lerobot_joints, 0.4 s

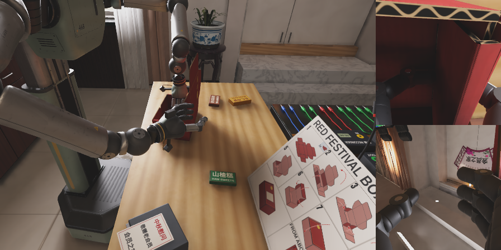R joints 71 68 -122 104 36 20 -21, 566 -199 182, 61 79 -8, -79 61 -2, 45, tips 0 -33 145, 23 30 146, 0 30 146, -23 32 147. L joints 86 21 -117 101 -68 -14 78, 465 117 11, 7 10 -99, 3 99 10, 5, tips 0 13 127, 23 -103 128, 0 -9 128, -23 -100 131. Torso joints 734. Base. Camera 619 -817 586, -10 81 -58, 99 15 3
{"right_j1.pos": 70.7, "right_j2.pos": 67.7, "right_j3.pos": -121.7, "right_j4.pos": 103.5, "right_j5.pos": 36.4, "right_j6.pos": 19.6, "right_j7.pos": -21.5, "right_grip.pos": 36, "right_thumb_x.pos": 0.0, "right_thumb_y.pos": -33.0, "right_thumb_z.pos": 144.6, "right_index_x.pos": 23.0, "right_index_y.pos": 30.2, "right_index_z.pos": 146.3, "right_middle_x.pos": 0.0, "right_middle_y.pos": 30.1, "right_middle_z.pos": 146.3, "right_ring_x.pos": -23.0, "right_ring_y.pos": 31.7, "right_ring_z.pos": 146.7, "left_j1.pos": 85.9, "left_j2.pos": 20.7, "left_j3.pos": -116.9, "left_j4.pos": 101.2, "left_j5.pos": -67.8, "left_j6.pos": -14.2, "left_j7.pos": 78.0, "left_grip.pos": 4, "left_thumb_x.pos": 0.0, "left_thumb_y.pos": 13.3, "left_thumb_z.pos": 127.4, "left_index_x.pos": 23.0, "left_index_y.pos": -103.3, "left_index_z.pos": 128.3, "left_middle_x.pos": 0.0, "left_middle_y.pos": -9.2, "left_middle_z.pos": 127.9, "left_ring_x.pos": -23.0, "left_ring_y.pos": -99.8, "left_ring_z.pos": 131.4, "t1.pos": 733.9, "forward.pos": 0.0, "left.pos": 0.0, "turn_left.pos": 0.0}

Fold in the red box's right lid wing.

{"right_j1.pos": 70.4, "right_j2.pos": 67.7, "right_j3.pos": -122.4, "right_j4.pos": 108.4, "right_j5.pos": 33.9, "right_j6.pos": 21.0, "right_j7.pos": -25.5, "right_grip.pos": 37, "right_thumb_x.pos": 0.0, "right_thumb_y.pos": -32.0, "right_thumb_z.pos": 144.6, "right_index_x.pos": 23.0, "right_index_y.pos": 31.4, "right_index_z.pos": 147.2, "right_middle_x.pos": 0.0, "right_middle_y.pos": 31.3, "right_middle_z.pos": 147.2, "right_ring_x.pos": -23.0, "right_ring_y.pos": 30.7, "right_ring_z.pos": 145.8, "left_j1.pos": 84.9, "left_j2.pos": 17.8, "left_j3.pos": -118.0, "left_j4.pos": 98.4, "left_j5.pos": -69.5, "left_j6.pos": -14.4, "left_j7.pos": 78.9, "left_grip.pos": 0, "left_thumb_x.pos": 0.0, "left_thumb_y.pos": 1.5, "left_thumb_z.pos": 122.0, "left_index_x.pos": 23.0, "left_index_y.pos": -97.5, "left_index_z.pos": 133.3, "left_middle_x.pos": 0.0, "left_middle_y.pos": 7.5, "left_middle_z.pos": 118.8, "left_ring_x.pos": -23.0, "left_ring_y.pos": -92.5, "left_ring_z.pos": 137.1, "t1.pos": 732.9, "forward.pos": 0.0, "left.pos": 0.1, "turn_left.pos": 0.0}
